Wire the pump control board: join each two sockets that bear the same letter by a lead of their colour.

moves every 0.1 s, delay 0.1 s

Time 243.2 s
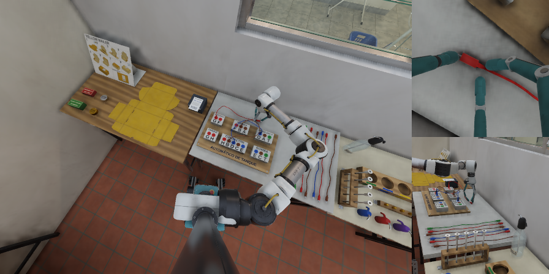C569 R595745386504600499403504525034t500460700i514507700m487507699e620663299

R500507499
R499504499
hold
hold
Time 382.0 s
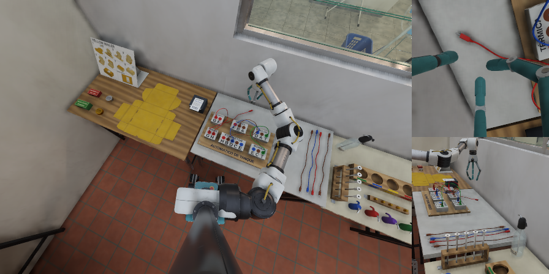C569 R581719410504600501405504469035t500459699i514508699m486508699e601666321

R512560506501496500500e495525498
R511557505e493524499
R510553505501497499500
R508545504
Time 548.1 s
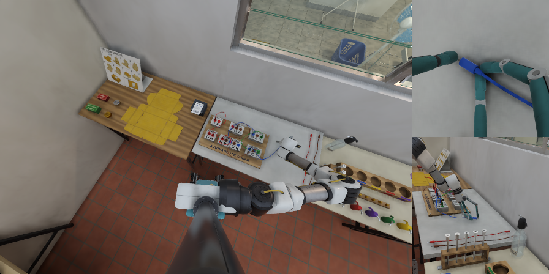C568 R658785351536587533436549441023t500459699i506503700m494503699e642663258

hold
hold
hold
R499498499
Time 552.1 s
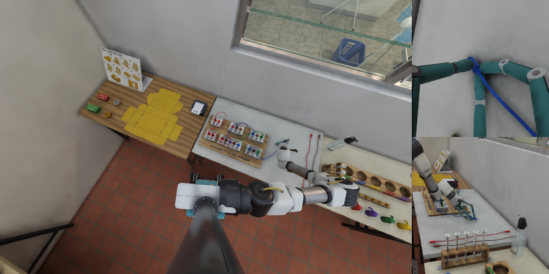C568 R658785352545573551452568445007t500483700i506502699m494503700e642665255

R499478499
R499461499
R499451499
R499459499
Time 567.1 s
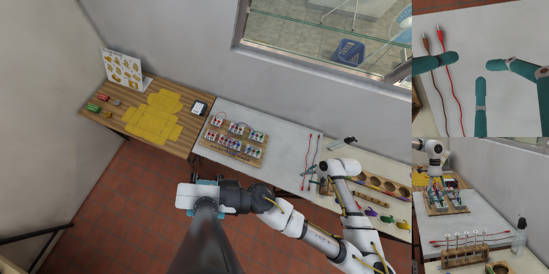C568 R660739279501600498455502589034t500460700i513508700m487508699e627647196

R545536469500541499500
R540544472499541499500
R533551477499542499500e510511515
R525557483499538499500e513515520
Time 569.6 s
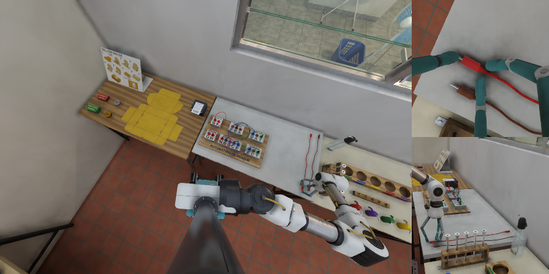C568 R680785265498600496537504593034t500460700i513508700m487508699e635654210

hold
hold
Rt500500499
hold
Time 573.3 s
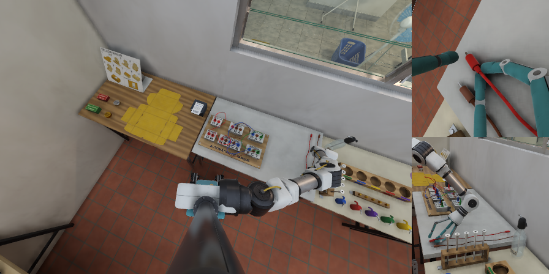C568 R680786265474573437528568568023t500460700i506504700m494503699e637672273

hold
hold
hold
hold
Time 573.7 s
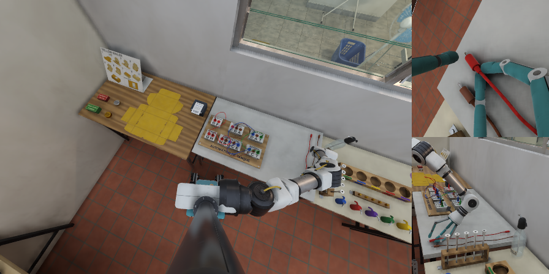C568 R680786265474573437528568568023t500460700i506504700m494503699e637672273

hold
Rt500503501
hold
Rt500503501
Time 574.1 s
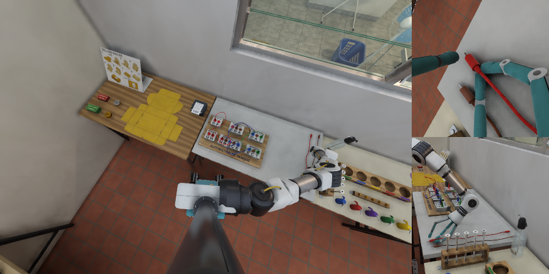C568 R680786265474573437528568568022t500462700i506504700m494503699e637672273

Rt500504501
Rt500505500
Rt500505500
Rt500506500
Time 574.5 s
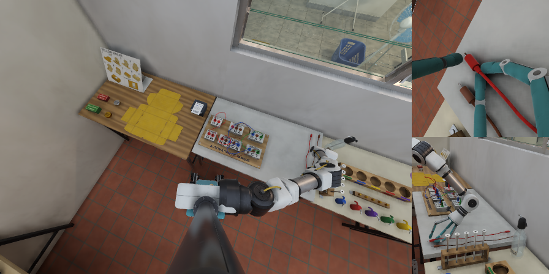C568 R680786265474573437528568568018t500467701i506504700m494503699e637672273

Rt500505500
Rt500505500
Rt500505500
Rt500505500
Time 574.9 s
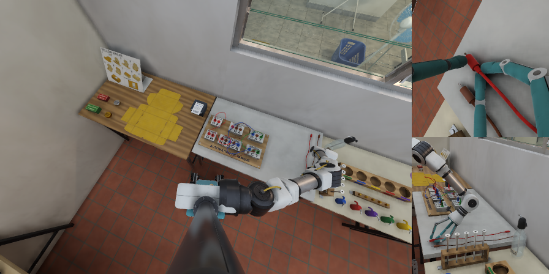C568 R680786265474573437528568568014t500474701i506504700m494503699e637672273

Rt500506500
Rt500506499
Rt500506499
Rt500506499
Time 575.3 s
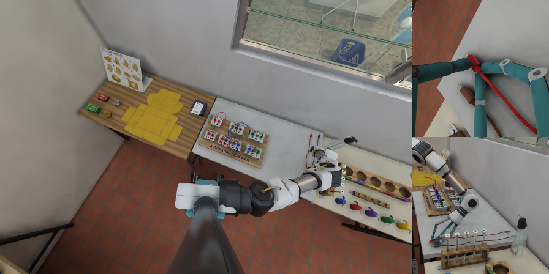C568 R680786265474573437528568568009t500481700i506504700m494503699e637672273

R497496498t500505500i498499500
R497495497t500505499m501500500
Rt500506499i497497499
Rt500507498i496495498m502498500
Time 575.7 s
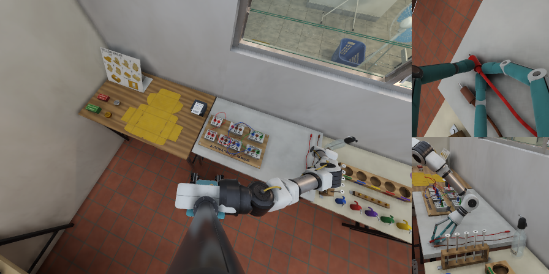C568 R680785265474573437528568568007t500485700i506505700m494504700e637672273

R497496498t500508498i496494498m502497500
Rt500508497i496492497m503496499
hold
hold
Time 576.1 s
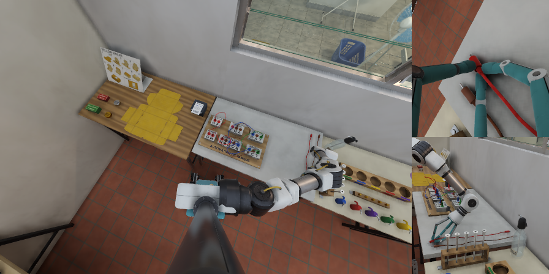C568 R680785265474573437528568568006t500486700i506504700m494504700e637671273

R497488498
R497477498
R497460498
R497450498
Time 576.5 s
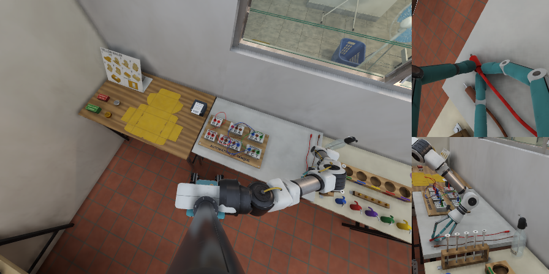C568 R680782265475573437528568568006t500486700i506504700m494504700e638669271

R497459498
R497475498
hold
hold
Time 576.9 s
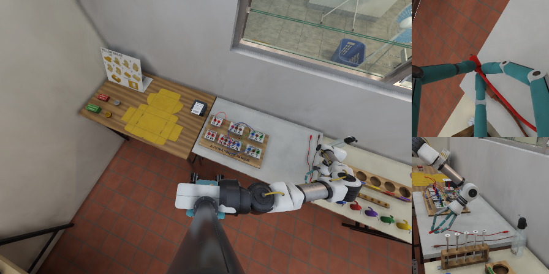C568 R680770265475573437528568568006t500486700i506504700m494504700e641661261

hold
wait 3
R498498499
hold
hold
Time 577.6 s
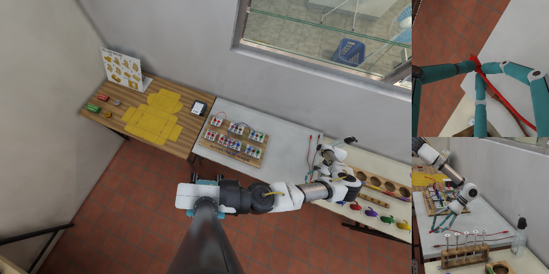C568 R680770265475573437528568568006t500486700i506504700m494504700e641661260

hold
R500484505503500499500
R504469512507499497500
R507453520511498495500
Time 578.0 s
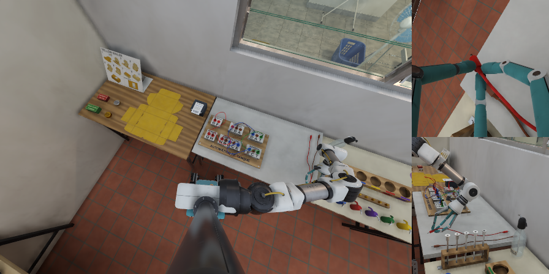C568 R681769266475574438528567569006t500486700i506504700m494504700e641661260

R508443525514496494500
R509437529515495494500
R508436533514494494500
R504438539512494495500
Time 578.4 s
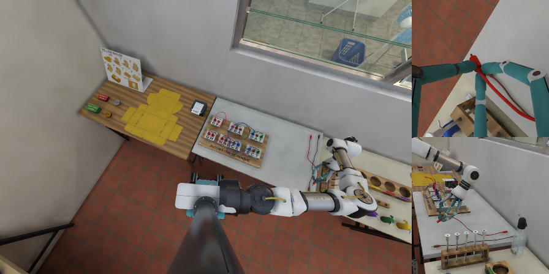C568 R684752276483584449529554579006t500486700i506504700m494504700e642656246

R498443545511493496500
R489451551509493496500
R481460555508493497500
R472472558508493497500
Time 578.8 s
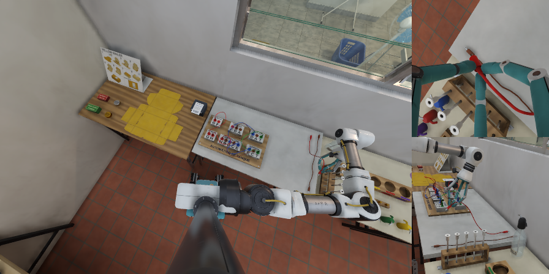C568 R684735292491591459524542588006t500486700i506504700m494504700e642654242

R466481560508493498500
R461489560508493498500
R458494559508493498500
R457497559509493498500
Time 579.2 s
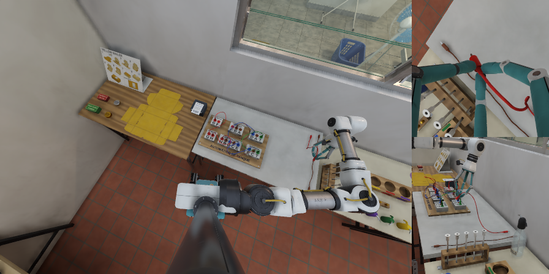C568 R674729312496594467518533593006t500486700i506504700m494504700e642653248

R456498558509493499500
R456497558509493499500
R457497558509493499500
R457497558509493499500e496496534
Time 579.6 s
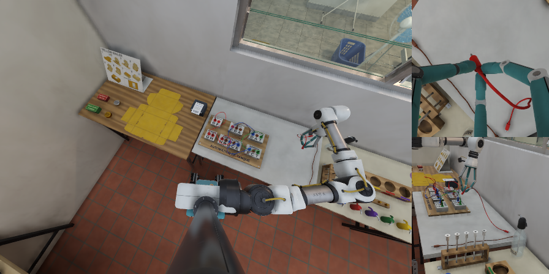C568 R661729332501597476511524596006t500486700i506504700m494504700e642652257

R457497559509493499500e495495535
R456497558509493499500e494496536
R456498557509493499500e492498537
R453498555509493500500e491499535
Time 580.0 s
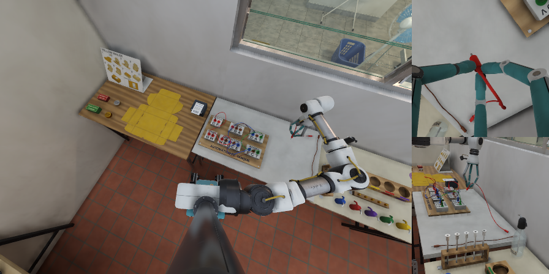C568 R647730352503599485503514599006t500486700i506504700m494504700e640652268

R451498552509493500500e489499534
R446498549509493500500e489499530
R443498545509493500500e489499529
R440497540510493500500
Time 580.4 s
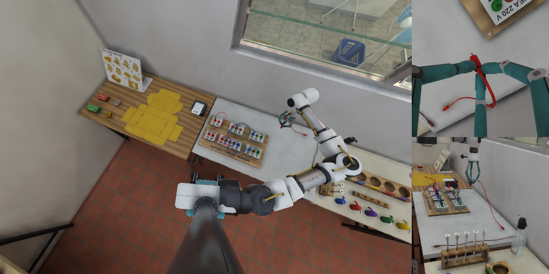C568 R631730370504600495495505600006t500486700i506504700m494504700e637651280

R437497536509493500500
R434497532509493501500
R432498529509493501500
R432498526509493501500e489502524
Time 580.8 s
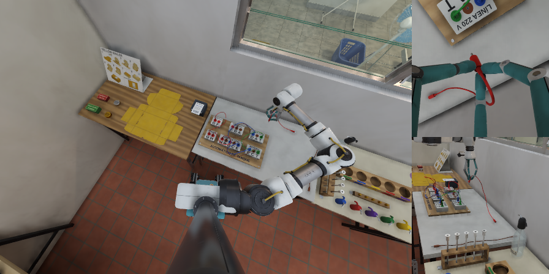C568 R611729383504600506488495599006t500486700i506504700m494504700e634650289

R431498525509493501500e487500525
R431498525509493501500
R431499525509493502500
R431499525509493502500
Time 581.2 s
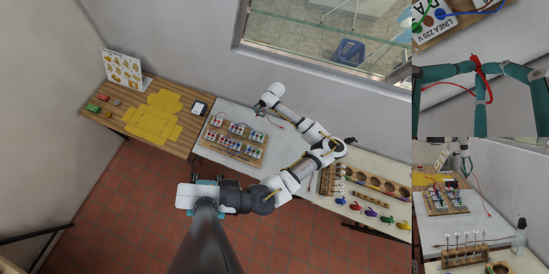C568 R589729392503599516480485597006t500486700i506504700m494504700e629650298

R431498525509493502500
R431498525509493502500e478505529
R431499524509493502500e477504528
R431499520509493502500
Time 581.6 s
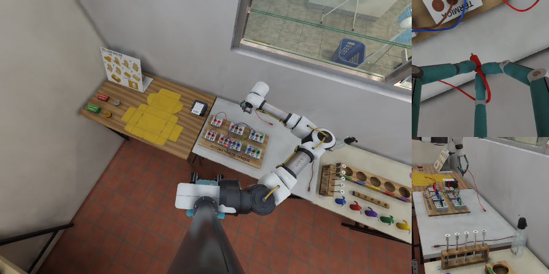C568 R566729401499597525473476593006t500486700i506504700m494504700e622652307

R430498515509493502500
R429498502509493503500
R430498488508493503500e485509514
R438499469507494503500e494509505
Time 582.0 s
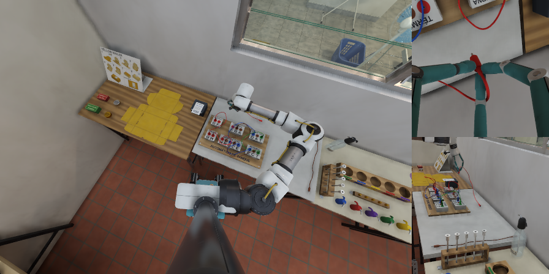C569 R544729405494594534466466588006t500486700i506504700m494504700e614653316

R448503456506495502500e502509498
R459518450504496502500e503518496
R468534454e501525497
R478550468501499501500e498532498
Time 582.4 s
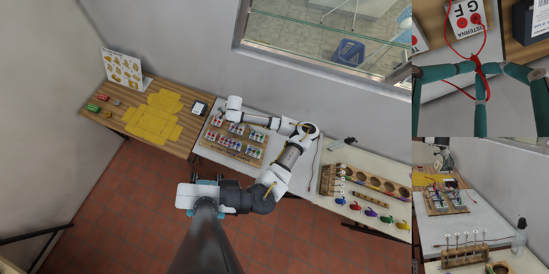C568 R527732393490591540462460583006t500486700i506504700m494504700e613657318

R487562482e496536498
R495565498e495535498
R500561510
R503545522
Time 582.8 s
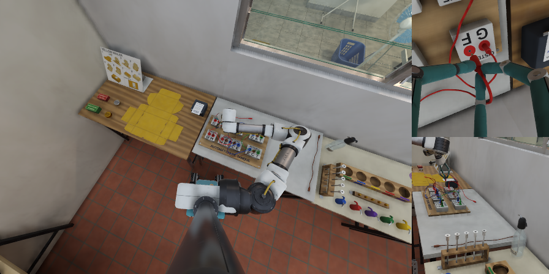C568 R523752388489591540462459583006t500486700i506504700m494504700e611667318

R504527528
R504512523
hold
hold
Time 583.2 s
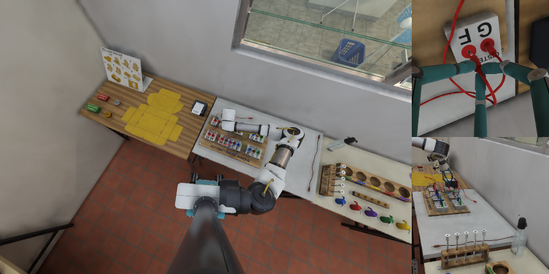C569 R524762396489591540462459583006t500486700i506504700m494504700e608673319

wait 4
R500499499
hold
R500499500
hold
hold
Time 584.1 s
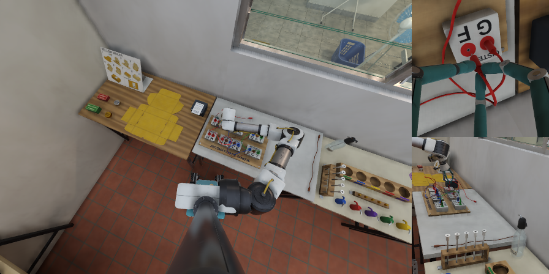C568 R525762396489591540462459583006t500486700i506504700m494504700e607674320

hold
R499500499500500499500
R498502499499500498500
R498504499499500497500
R498505499499500497500
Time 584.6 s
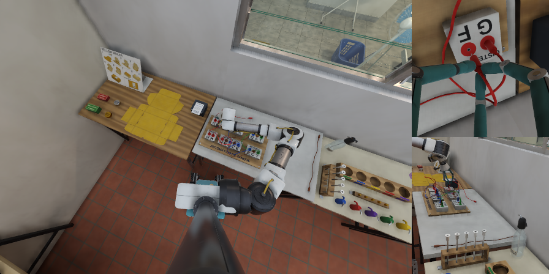C568 R525763397490591540462460583006t500486700i506504700m494504700e607674320

R498505499
R499505499
R499504500
R499504500
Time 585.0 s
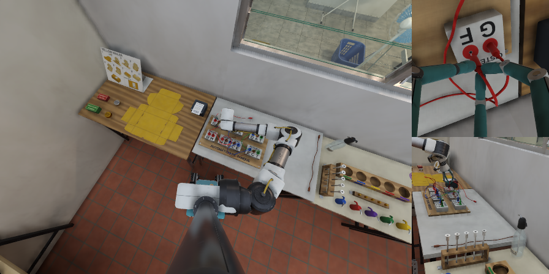C568 R525765397492592539461461583006t500486700i506504700m494504700e605675321

R499503501
R499503501
R499502500
R499502499
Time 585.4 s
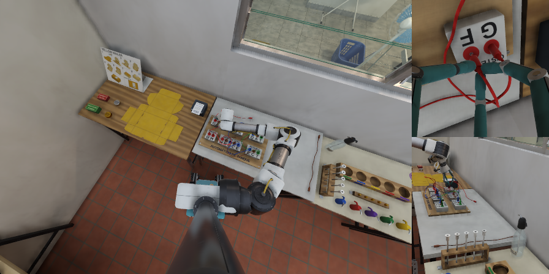C568 R525767397492592539461461584006t500486700i506504700m494504700e605676321

hold
hold
Rt500504500m501499499
Ri497494498
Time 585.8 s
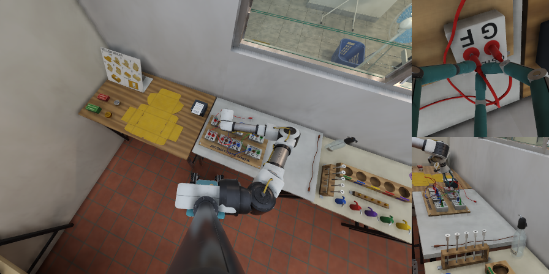C568 R525767397492592539461461583006t500487700i506504700m494504700e605676321

hold
Rt500506499m501498499
R500499500497500499500t500508498m502497498
R499498501492500498500m502496498e491489510
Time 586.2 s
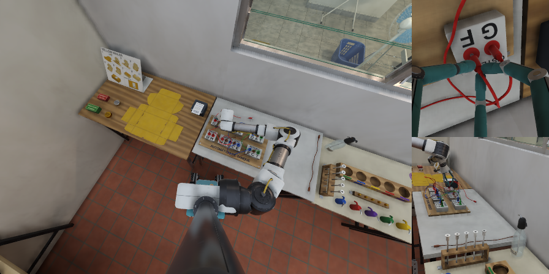C568 R525767397492592539461461584006t500486701i506504700m493504700e605676321

R499497503487501497500
R498497503484501497500
R498497503484501497500
R498497502484501497500
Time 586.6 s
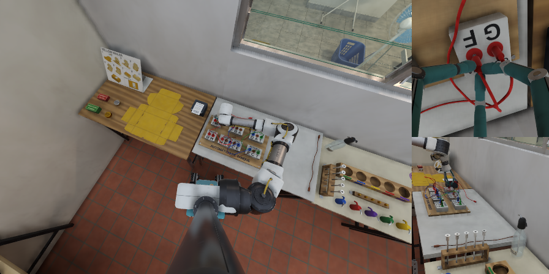C568 R525767397495597526461474588006t500487701i505504699m493504699e600672325

R498497502485500497500
R497497502486500497500
R498497501488500497500
R498497501489501498500
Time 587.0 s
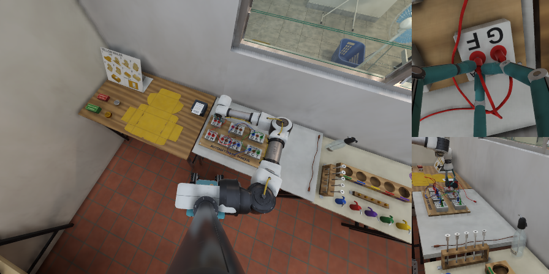C569 R525767397499600509460491591005t500487701i505504699m493503699e593669330

R499498500492501498500
hold
hold
hold
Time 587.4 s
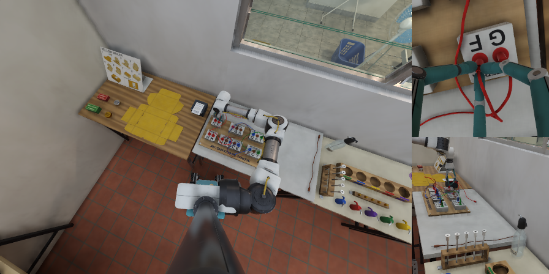C569 R525767397500600501461500592004t500489700i506503699m493503699e588669333

R499499499500500500500
Rt500501499m502501501
Rt500508498m504501501
Rm505502501
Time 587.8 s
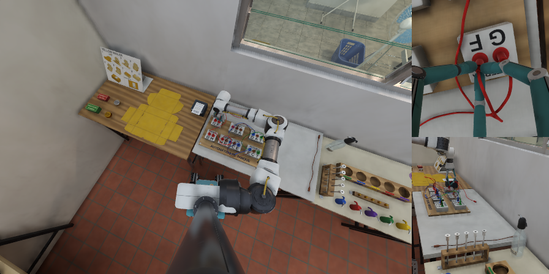C569 R525767397500600501461500592004t500488700i506503699m493503700e588669333

Rm505502500
Rt500508497m504499498
Rt500508497m502497498
Rt500508497i496494498m499496498
